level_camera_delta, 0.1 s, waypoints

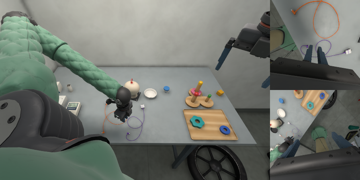R 306 240 291, 0 100 0, 76 0 -65, 110. L -64 679 408, -1 100 1, 52 0 86, 18. Camera 777, 0 73 69, 100 0 0

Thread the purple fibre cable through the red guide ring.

R499500499500500500500 L503514479500509499500
